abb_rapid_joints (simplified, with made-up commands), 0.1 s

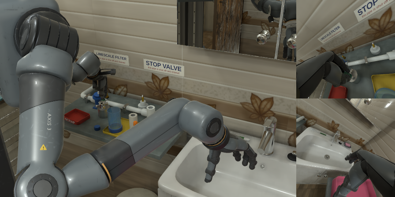R joints -32 35 15 130 38 -63 4, 390 -425 216, 0 1 -100, 100 0 0, 96, tips 17 -13 122, 29 106 123, 6 107 125, -18 107 121. L joints 19 71 -72 123 9 -84 130, 411 310 121, 0 1 -100, -60 -80 -1, 4, tips 16 -36 123, 24 -56 125, 6 -56 124, -13 -42 58. Torso joints 911. Base. Camera -158 -917 819, 48 74 -48, 82 -57 -5
T_ROB_R: MoveAbsJ [-31.6,34.7,14.8,130.5,38.2,-63.2,4.3], v10, fine, tool0;
T_ROB_R: g_MoveTo 96.0;
T_ROB_R: Set_thumb [16.8,-12.7,121.9];
T_ROB_R: Set_index [29.1,106.0,123.5];
T_ROB_R: Set_middle [5.6,107.0,124.6];
T_ROB_R: Set_ring [-18.0,106.8,121.1];
T_ROB_L: MoveAbsJ [18.8,71.3,-71.9,123.3,8.8,-83.6,129.9], v10, fine, tool0;
T_ROB_L: g_MoveTo 3.6;
T_ROB_L: Set_thumb [16.4,-36.0,123.4];
T_ROB_L: Set_index [24.3,-56.4,125.4];
T_ROB_L: Set_middle [5.6,-55.8,124.4];
T_ROB_L: Set_ring [-13.5,-42.3,58.5];
Set_torso [911.0];
Set_base [0.0,0.0,0.0];

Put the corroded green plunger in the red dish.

T_ROB_R: MoveAbsJ [-31.6,34.7,14.8,130.4,38.2,-63.1,4.3], v10, fine, tool0;
T_ROB_L: MoveAbsJ [12.7,78.9,-71.8,127.4,5.0,-79.2,133.1], v400, fine, tool0;
T_ROB_L: g_MoveTo 0.0;
T_ROB_L: Set_thumb [17.4,-42.4,122.1];
T_ROB_L: Set_index [24.4,-52.3,123.8];
T_ROB_L: Set_middle [5.6,-53.2,123.4];
T_ROB_L: Set_ring [-13.3,-41.9,58.7];
